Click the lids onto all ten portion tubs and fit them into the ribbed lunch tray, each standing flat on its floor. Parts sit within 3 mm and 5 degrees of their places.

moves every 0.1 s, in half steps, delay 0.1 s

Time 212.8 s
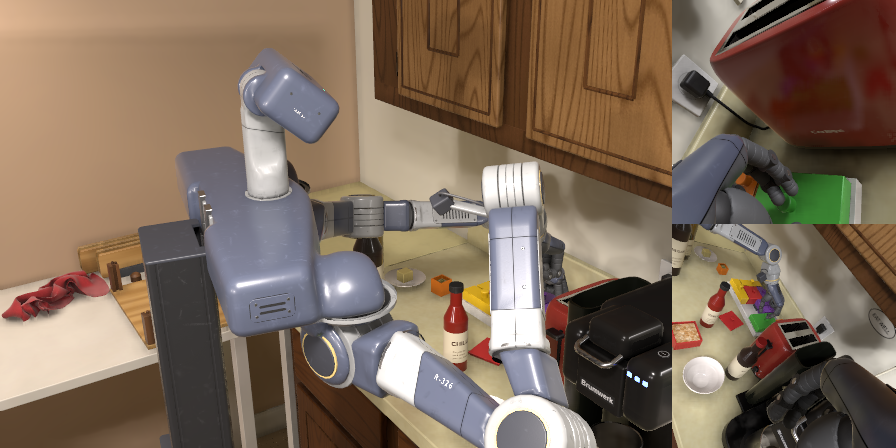C523 R564641501500600500544500590022t515529624i524565625m506566625r490540566l479539559e552639417 L607721633500600498409501541022t515472624i524435625m506435625r490460562l478461556e510662634

L467494494500534500500r500500502l500500503
L468498495500534500500r500500502
L468500495500534500500r500500502
L469502494500534500500
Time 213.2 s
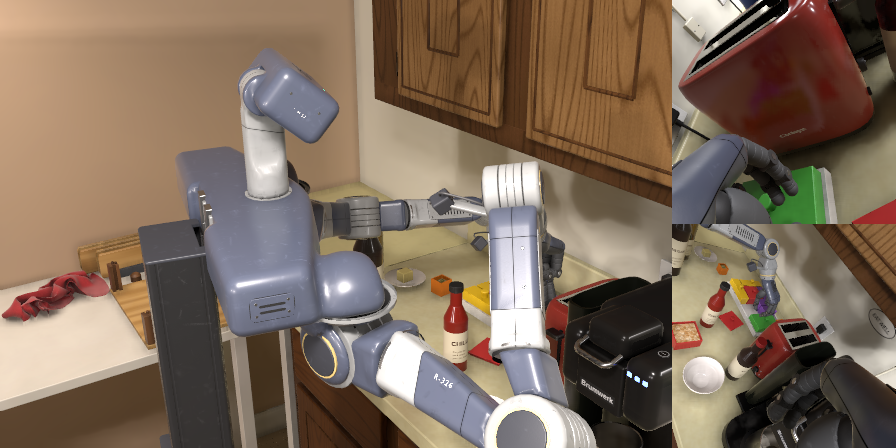C523 R564641501500600500544500590022t515529624i524565625m506566625r490540566l479539559e552639417 L600721632500600498423501564022t515472624i524435625m506435625r490460565l478461559e508663635

L469506491500534500500
L466508488500534500500
L463512489500534500500e501498498
L457516487500532500500
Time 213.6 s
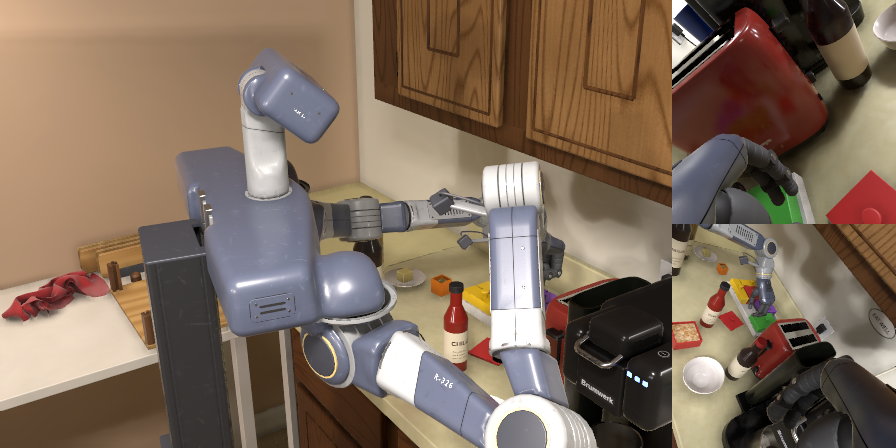C523 R564641501500600500544500590022t515529624i524565625m506566625r490540566l479539559e552639417 L594722630500600499442501582022t515472624i524435625m506435625r490460566l478461559e508664634

L451516487502530501500
L451516487502528501500
L456516491500522500500
L468518493500514500500
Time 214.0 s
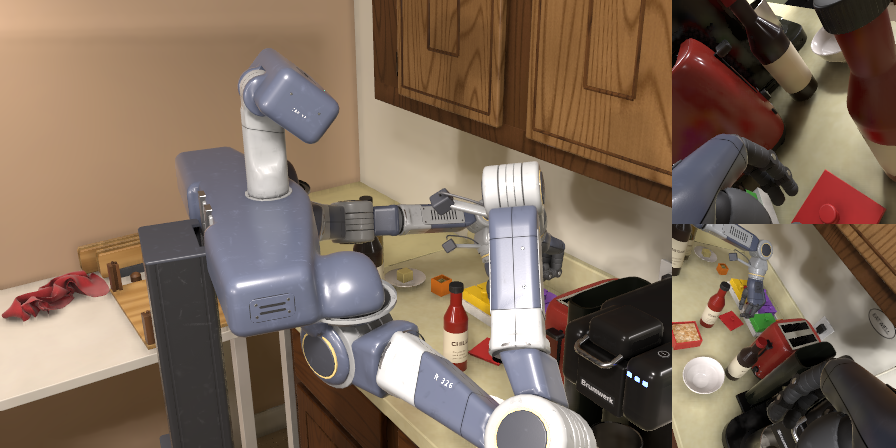C523 R564641501500600500544500590022t515529624i524565625m506566625r490540566l479539559e552639417 L584726628500600500462500592022t515472624i524435625m506435625r490460566l478461559e505666635

L478516496500508500500
L490510497500504500500
hold
hold
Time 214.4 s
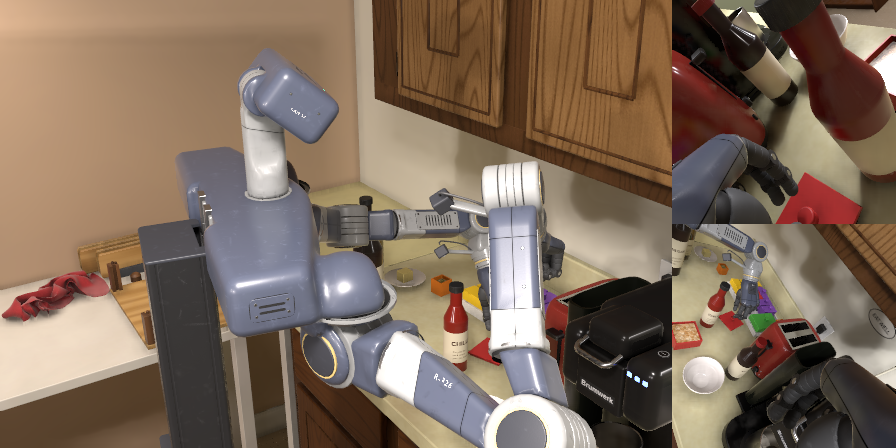C523 R564641501500600500544500590022t515529624i524565625m506566625r490540566l479539559e552639417 L580729627500600500467500594022t515472624i524435625m506435625r490460566l478461559e502668636

hold
L498512499t500503500i500497500m500496500
L498524499
L498528499
L498528499
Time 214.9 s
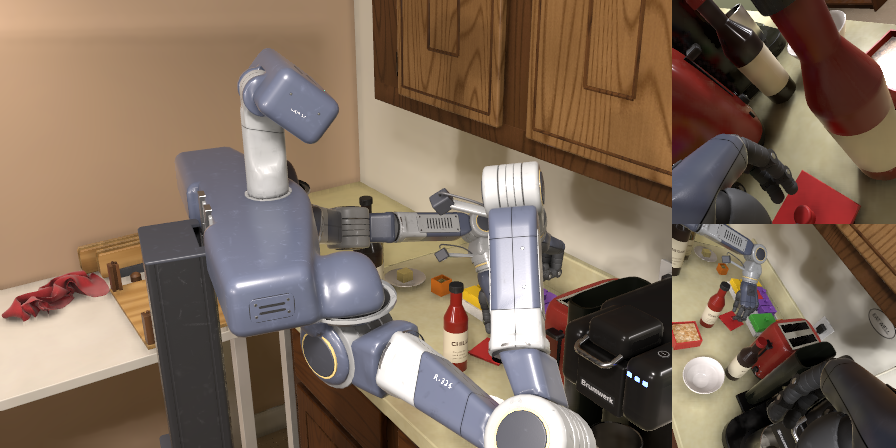C523 R564641501500600500544500590022t515529624i524565625m506566625r490540566l479539559e552639417 L580732627500600500467500594026t514474624i524433625m506432625r490460566l478461559e502669635

L497522498
L497514498e507498498
L498508499
hold
